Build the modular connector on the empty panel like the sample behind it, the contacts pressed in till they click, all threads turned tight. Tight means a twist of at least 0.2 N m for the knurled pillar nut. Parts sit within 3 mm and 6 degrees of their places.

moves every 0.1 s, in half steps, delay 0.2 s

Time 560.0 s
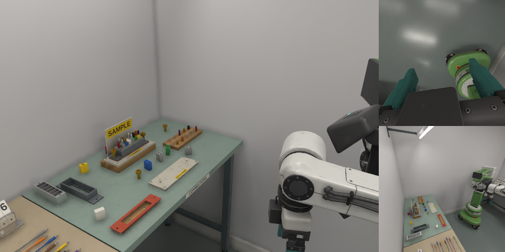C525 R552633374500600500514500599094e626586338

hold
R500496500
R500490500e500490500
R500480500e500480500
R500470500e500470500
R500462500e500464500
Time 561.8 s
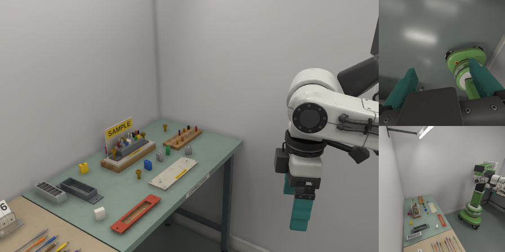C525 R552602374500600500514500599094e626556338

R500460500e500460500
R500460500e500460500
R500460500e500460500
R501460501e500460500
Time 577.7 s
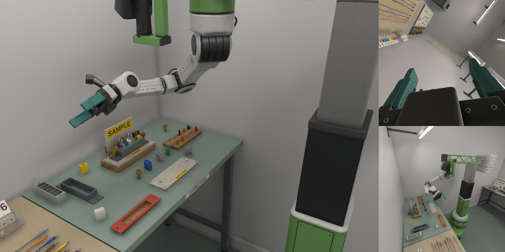C525 R420601471455521413555430455094e495605587

R550576540536488477500e522482517
R557572541542482482500e507468523
R559564542546476488500e490452528
R556554542545474492500e478440528
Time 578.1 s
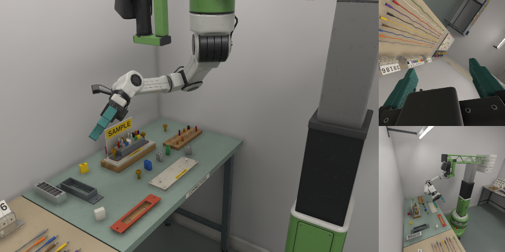C525 R431618480469550419549435442094e501602591

R549542542542474495500e470436527
R540532542540474498500e467438522
R534524540537476499500e466440517
R530520542536478500500e467442512
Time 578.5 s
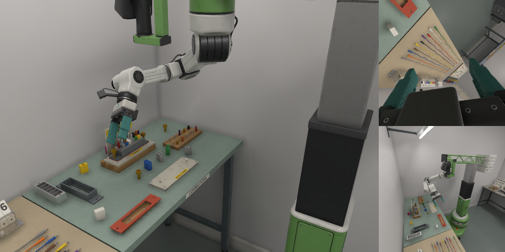C525 R442627489485574435559453434094e496590596

R526516544534480499500
R523512544531480499500
R522508543528482500500
R518506542528484500500
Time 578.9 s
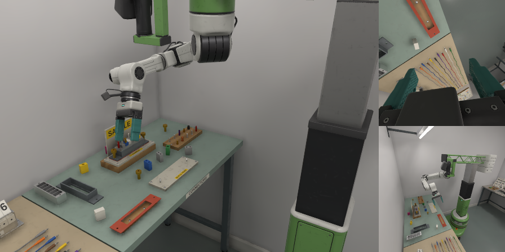C525 R448631499494588454569470434094e490577599

R513504541528484500500
R512502540526486500500
R510500539523488500500e484468498
R508496535521488499500
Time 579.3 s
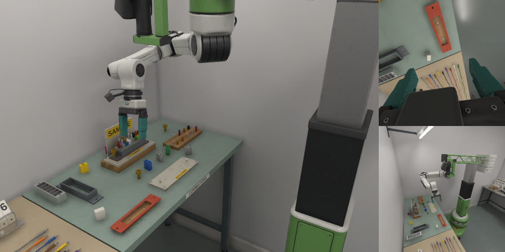C525 R451632508499596472577483438094e484567600

R505496532520488501500
R505496529517490501500
R506494528516492500500
R504494524514494501500
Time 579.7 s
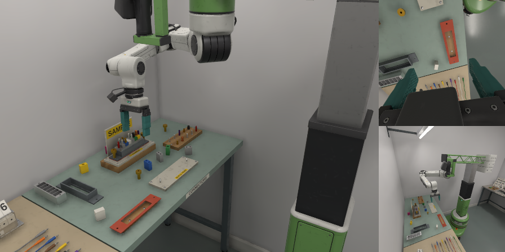C525 R452632515500599487582492443094e482560599

R502494520513494500500
R502494517510494500500
R502496514510496500500
R501496511507496501500
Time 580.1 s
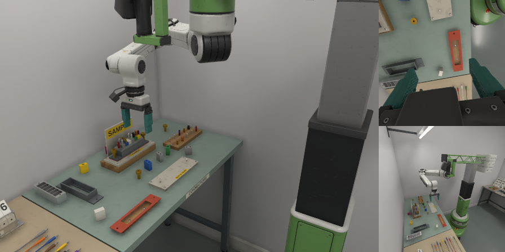C525 R453630520500600496585498447094e480555599

R499498507
R499498504503500500500
hold
hold
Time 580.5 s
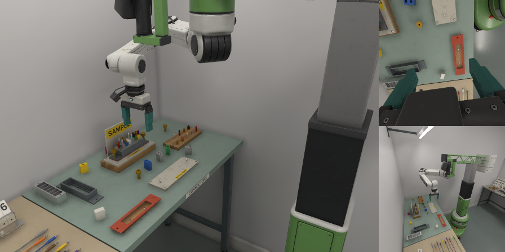C525 R453630522500600500585500448094e479553598

hold
R501510493500500500469
R500526484
R499548469
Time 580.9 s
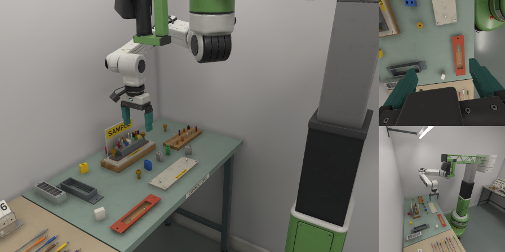C525 R453631521500600500585500448094e478554598

R498568458e455566469
R497582449
R497586446
R497588446
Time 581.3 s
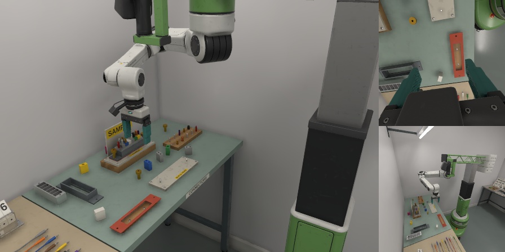C525 R452645513500600500585500448072e468567591

R497588446499502502500
R498588445
R498588445
R497588446500500500500
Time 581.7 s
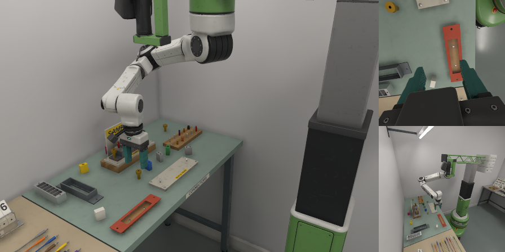C525 R452664501500600500585500447063e460583580

R497586446
R496582448
R496574453500502500500e500560449
R497554465e503544464
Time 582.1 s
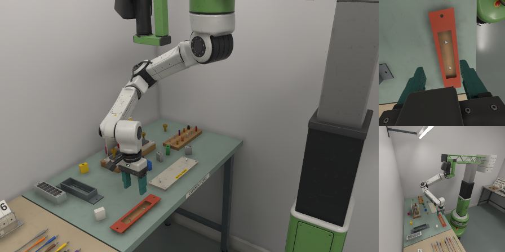C525 R451683489500600500585500447063e456597567

R499534479
R500516490499500502500
hold
hold
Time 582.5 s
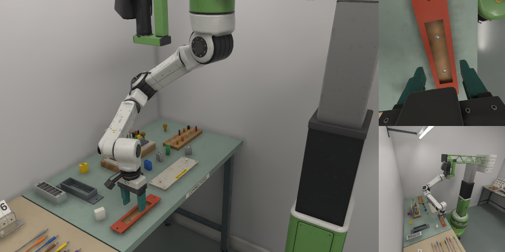C525 R451692484500600500584500446063e457604561

hold
R500506500
R500514500
R498524499
R498532499
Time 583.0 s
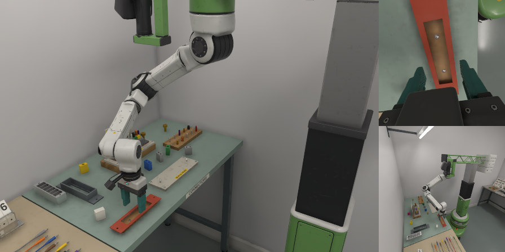C525 R451693484500600500584500446063e457604561

R500530500
R500520500
hold
R500502500
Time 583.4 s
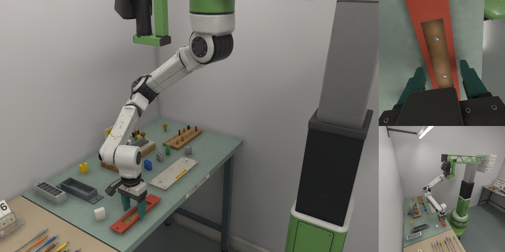C525 R450699484500600500584500446063e458607559

hold
hold
R500498500500500500489
hold
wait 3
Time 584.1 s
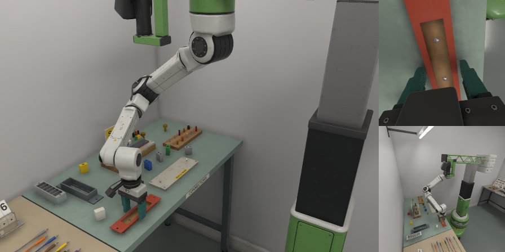C525 R450700484500600500584500446063e458607559

hold
R500498500500500500497
R502488501
R504476508
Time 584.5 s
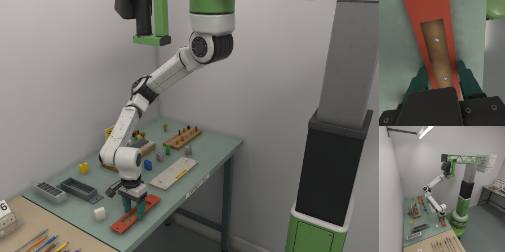C525 R450700484500600500584500446053e458607559

R515470532
R527470560
R534480579
R538490590
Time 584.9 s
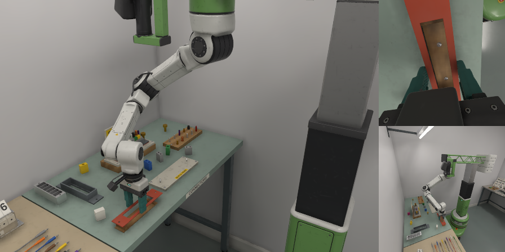C525 R453694491500600500584500446053e460602567

R542494592
R542494592
R542494592
R540494594
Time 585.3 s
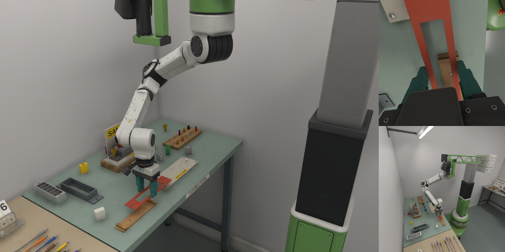C525 R462692510500600500584500446053e469593582

R540494594
R542494592e569448555
R542494592e598464553
R542496592e625476549
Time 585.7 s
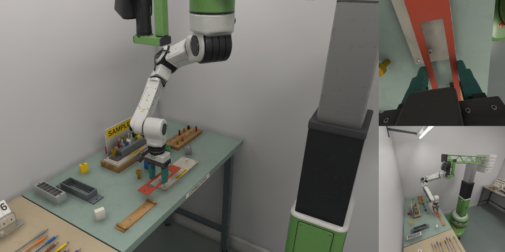C525 R471691531500600500584500446053e483581595

R540502588e634486538
R534506579e625494523
R524512553e588504509
R513516528e546510501
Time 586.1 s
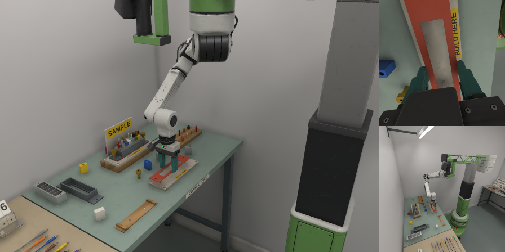C525 R479692549500600500584500446053e510577603

R504512511
hold
hold
R500500500
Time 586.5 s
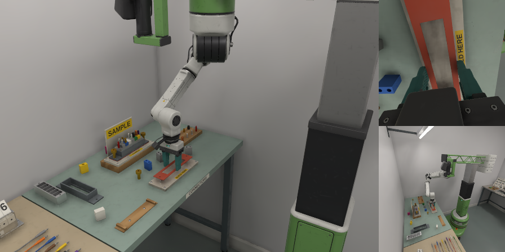C525 R481694553500600500584500446053e516579603

R501504498e510508497
R501508498e518518494
R500510500e521520493
R500510500e518518494
R500510500e512514494
